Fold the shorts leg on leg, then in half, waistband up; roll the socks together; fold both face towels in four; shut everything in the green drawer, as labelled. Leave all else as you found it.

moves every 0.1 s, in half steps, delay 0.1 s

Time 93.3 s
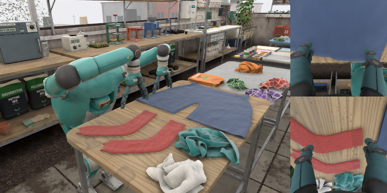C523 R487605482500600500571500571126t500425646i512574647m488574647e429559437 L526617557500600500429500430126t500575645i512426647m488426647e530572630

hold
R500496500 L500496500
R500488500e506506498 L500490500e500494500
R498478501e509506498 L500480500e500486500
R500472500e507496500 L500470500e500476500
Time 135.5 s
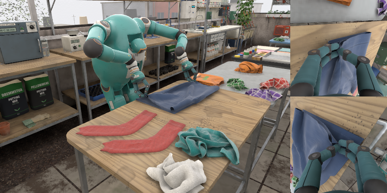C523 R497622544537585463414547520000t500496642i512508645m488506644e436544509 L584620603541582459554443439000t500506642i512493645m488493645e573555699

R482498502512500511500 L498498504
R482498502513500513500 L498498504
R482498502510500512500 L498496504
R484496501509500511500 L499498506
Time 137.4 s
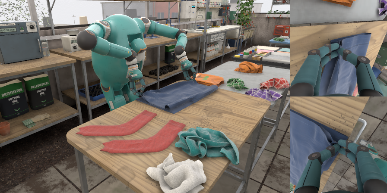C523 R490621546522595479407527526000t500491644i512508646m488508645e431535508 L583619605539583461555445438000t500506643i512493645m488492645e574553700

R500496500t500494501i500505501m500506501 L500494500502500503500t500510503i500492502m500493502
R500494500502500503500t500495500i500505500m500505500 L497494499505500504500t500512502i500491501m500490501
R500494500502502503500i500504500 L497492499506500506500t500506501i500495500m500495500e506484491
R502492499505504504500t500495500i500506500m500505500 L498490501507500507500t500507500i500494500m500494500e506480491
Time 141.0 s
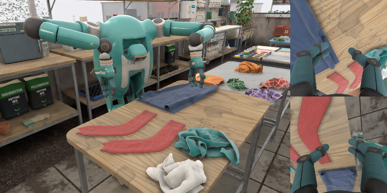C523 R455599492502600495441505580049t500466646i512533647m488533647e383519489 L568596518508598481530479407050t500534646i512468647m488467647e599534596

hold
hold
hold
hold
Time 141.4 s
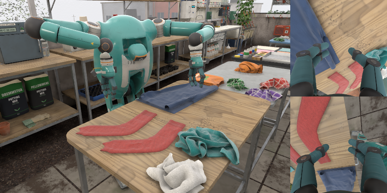C523 R455599493502600495441505580049t500466646i512533647m488533647e383519489 L568596519508598481531479407050t500534646i512468647m488467647e599534597

hold
L502500508500504500500
L504500517502506501500
L505500525502508501500
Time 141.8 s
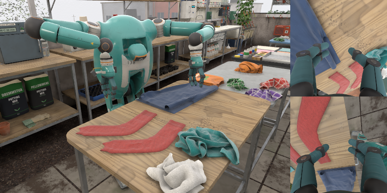C523 R455599493502600495441506580049t500466646i512533647m488533647e383519489 L569596520507598481528479406050t500534646i512468647m488467647e599534598

L506500528502510501500i500499500m500499500
L506502530502512501500
L510500533502512501500
L513500539503514499500
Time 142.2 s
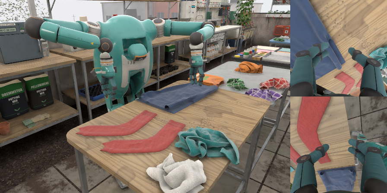C523 R455599493502600495441506580049t500466646i512533647m488533647e383519489 L570596527505598481520481404050t500534646i512467647m488467647e601533605

L512500544504516501500t500501500i500499500
L513500549503518502500
L516500556503522502500m500499500
L519500562503524502500t500501500
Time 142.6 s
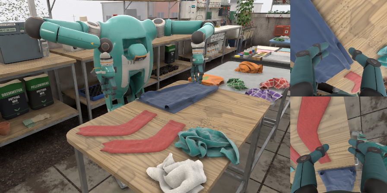C523 R455599493502600495441506580049t500466646i512533647m488533647e383519489 L574596538502599483507483402051t500535646i512466647m488467647e603531616

L521500564504524501500i500499500
L524502566504526501500
L526500570505528503500t500501500m500499500
L528500571505528503500
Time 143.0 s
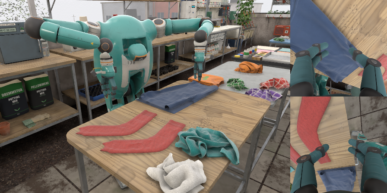C523 R455599493502600495441506580049t500466646i512533647m488533647e383519489 L579596553498599486487486402052t500535646i512466647m488466647e603526632

L531500570506530502500t500501500i500499500m500499500
L530502567506530502500
L531502566504528501500
L531502563503526502500
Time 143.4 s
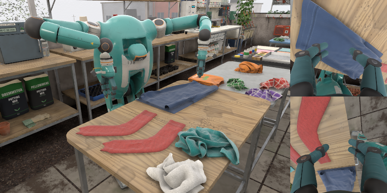C523 R455599493502600495441506580049t500466646i512533647m488533647e383519489 L585596568494599490466489407054t500536646i512465647m488465647e599520646

L530504560502526501500
L531512556499524502500
L529520550496522502500
L527526544494520501500
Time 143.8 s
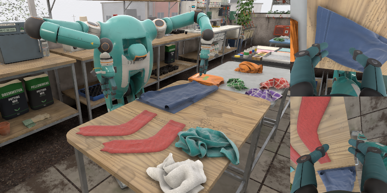C523 R455599493502600495441506580049t500466646i512533647m488533647e383519489 L592599580491599490450487414054t500536646i512465647m488465647e594514655

L523528539496518499500
L520528535497516501500
L519524529497514501500
L517522525497512501500
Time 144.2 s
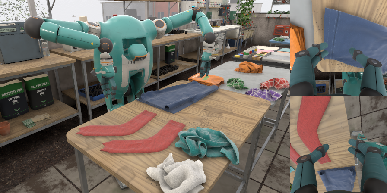C523 R455599493502600495441506580049t500466646i512533647m488533647e383519489 L596605587489599488440484422054t500536646i512465647m488465647e592512659

L515518521497510501500
L512516518498508499500
L511514517500506500500
L507510512500504500500
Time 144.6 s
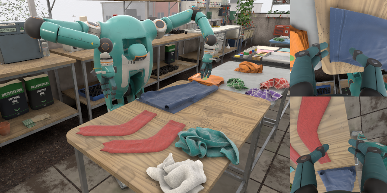C523 R455599493502600495441506580049t500466646i512533647m488533647e383519489 L599609591488599488435483426054t500536646i512465647m488465647e591511660

hold
hold
hold
L499502497
L499506497
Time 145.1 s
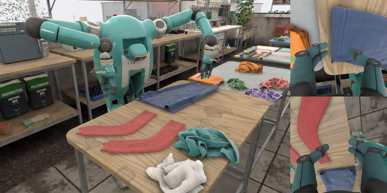C523 R455599493502600495441506580049t500466646i512533647m488533647e383519489 L600609592488599488435483426054t500536646i512465647m488465647e591511660

L498508499499500502500
L498510499
L500514500
L500518500
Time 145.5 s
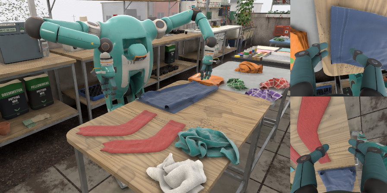C523 R455599493502600495441506580049t500466646i512533647m488533647e383519489 L599612591487598487435482426054t500536646i512465647m488465647e592512660

L498520499
L498522499
L499524497
L499526497
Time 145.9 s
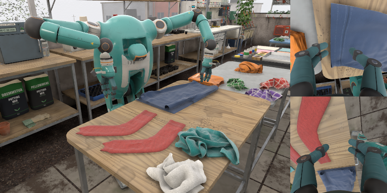C523 R455599493502600495441506580049t500466646i512533647m488533647e383519489 L599616591487598487435482426054t500536646i512465647m488465647e593515658

L499524497499500502500
L499522497
L498520499
L498518499
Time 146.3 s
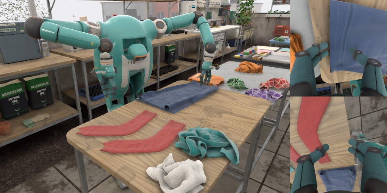C523 R455599493502600495441506580049t500466646i512533647m488533647e383519489 L599622590486598487435481426054t500536646i512465647m488465647e595518657

L501514498
L501512498
L498510499
L498508499
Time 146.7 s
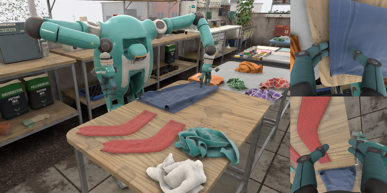C523 R455599493502600495441506580049t500466646i512533647m488533647e383519489 L599624590487598487435481426054t500536646i512465646m488465647e595520656

hold
Lm500499500
hold
hold
L498506499499500497500t500498500i500501500m500501500
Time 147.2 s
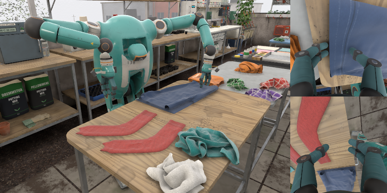C523 R455599493502600495441505580049t500466646i512533647m488533647e383519489 L599624590487598487435482426054t500536646i512465646m488465646e595520656

L497508498501500496500t500493499i500505500m500505500
L496506495t500485497i500511499m500511499
L494506494t500483496i500514498m500514498
L496504495t500479493i500518496m500519496
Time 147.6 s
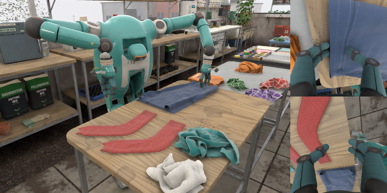C523 R455599493502600495441505580049t500466646i512533647m488533647e383519489 L598625590489599488435484426033t500523643i512474645m488474645e596521656

L495502497498500503500t500484495i500515497m500515497
L496500495496500502500t500493499i500508499m500509499
L498500496t500500502i500502501m500503501
L497500498499500502500t500505503i500498501m500498501
